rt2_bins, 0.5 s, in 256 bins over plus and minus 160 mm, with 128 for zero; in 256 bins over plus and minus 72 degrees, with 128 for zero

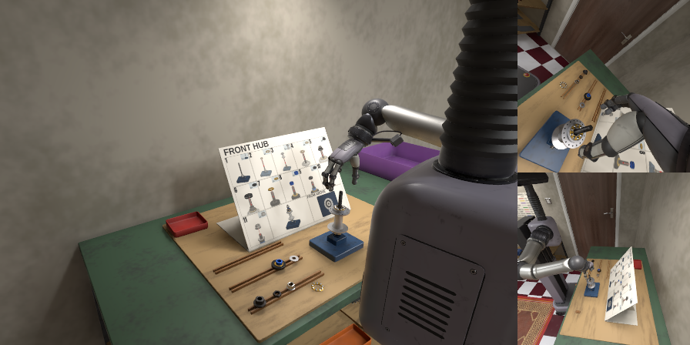R 394 -357 206, 0 0 -100, 34 94 0, 67, tips 13 -1 104, 20 79 105, 6 79 105, -8 34 55. Base. Camera -15 343 549, 67 -65 -37, -70 -72 -1

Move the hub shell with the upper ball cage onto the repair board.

0 130 128 85 128 128 128 44 128 128 128 128 128 128 128 128 128 128 128 128 128 128 128
